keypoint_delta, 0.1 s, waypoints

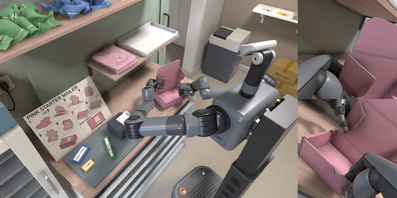R 234 1022 1051, -6 100 6, -68 -8 73, 0, tips 17 38 124, 24 53 125, 6 51 124, -13 48 120. L 74 955 1093, 66 57 48, 58 1 -81, 25, tips 16 -19 124, 25 -60 125, 6 -61 125, -14 -66 121. Base. Camera 1933, 0 71 71, 100 0 0

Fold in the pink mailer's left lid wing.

R500504500502500499502501499t503527488i498479489m500496498r500497498 L499500502489500513509501486t501497499i500506500m500501499r500500500 B500500500
